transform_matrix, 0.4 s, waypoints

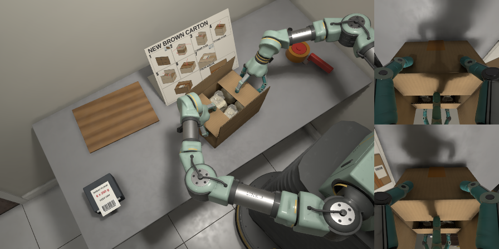R 572 -97 125, 1 32 -95, -85 50 16, 105, tips 0 -60 147, 52 30 147, -54 31 147. L 581 162 125, -1 -32 -95, 88 44 -16, 106, tips 0 60 147, 51 -30 146, -54 -31 147. Base. Camera 248 560 1252, 29 -27 -92, -68 -73 0
right matrix: -0.530 -0.848 0.007 0.572 -0.802 0.504 0.321 -0.097 -0.276 0.164 -0.947 0.125; gripper: 0.105; thumb: 0.000 -0.060 0.147; index: 0.052 0.030 0.147; middle: -0.054 0.031 0.147
left matrix: -0.471 0.882 -0.012 0.581 0.837 0.442 -0.321 0.162 -0.278 -0.161 -0.947 0.125; gripper: 0.106; thumb: 0.000 0.060 0.147; index: 0.051 -0.030 0.146; middle: -0.054 -0.031 0.147
base: 0.000 0.000 0.000

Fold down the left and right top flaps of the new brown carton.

right matrix: -0.530 -0.848 0.005 0.572 -0.843 0.527 0.113 -0.097 -0.098 0.055 -0.994 0.122; middle: -0.052 0.031 0.147
left matrix: -0.470 0.883 -0.004 0.582 0.883 0.470 -0.023 0.160 -0.018 -0.014 -1.000 0.137; gripper: 0.112; thumb: 0.000 0.064 0.147; index: 0.054 -0.031 0.146; middle: -0.057 -0.033 0.147
base: 0.000 0.000 0.001
